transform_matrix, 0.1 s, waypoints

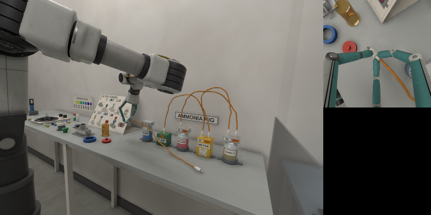R 551 107 132, 7 41 -91, 60 -74 -29, 10, tips 0 -17 199, 8 3 197, -8 3 197. Base. Camera -36 -650 358, 77 62 -14, 63 -77 3
matrix: 0.794 0.603 0.073 0.551 0.526 -0.742 0.415 0.107 0.304 -0.291 -0.907 0.132; gripper: 0.010; thumb: 0.000 -0.017 0.199; index: 0.008 0.003 0.197; middle: -0.008 0.003 0.197
base: 0.000 0.000 0.000

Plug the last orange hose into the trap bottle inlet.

matrix: 0.559 0.750 0.353 0.587 0.777 -0.623 0.091 0.074 0.288 0.224 -0.931 0.191; gripper: 0.000; thumb: 0.000 -0.016 0.199; index: -0.002 0.001 0.193; middle: 0.002 -0.001 0.193
